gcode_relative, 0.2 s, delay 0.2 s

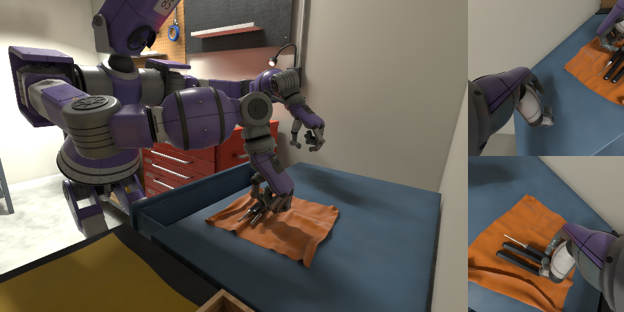R 587 57 882, -34 -2 -94, 93 11 -34, 2, tips 18 34 107, 19 56 109, 6 45 62, -10 43 56. L 559 306 963, 0 0 -100, -99 14 0, 15, tips 17 -25 106, 17 -68 108, 7 -44 75, -10 -40 66. Base. Camera 865 -380 1156, -62 73 -28, 76 65 1

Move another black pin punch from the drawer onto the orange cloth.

T1 G91 G1 X1.1 Y0.3 Z-6.8 A0.4 B0.0 C-0.1 S0.0
T2 G91 G1 X0.0 Y0.0 Z0.0 A0.0 B0.0 C0.0 S15.9
